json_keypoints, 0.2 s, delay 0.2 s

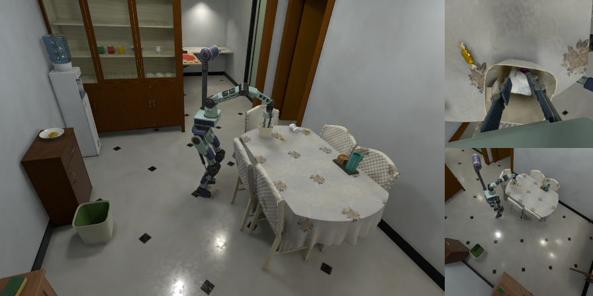R 595 124 889, 0 1 -100, -85 -53 -1, 40. Base. Camera 545 -2100 2031, -15 82 -55, 98 21 6
{"arm": {"points": [594.9, 123.2, 1008.7, 620.6, 140.0, 888.9, 569.9, 108.1, 888.5]}, "base": [0.0, 0.0, 0.000]}

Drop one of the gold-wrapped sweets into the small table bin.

{"arm": {"points": [589.9, 118.2, 1069.5, 619.6, 137.8, 949.7, 562.4, 97.5, 949.3]}, "base": [-0.1, -0.1, 0.000]}
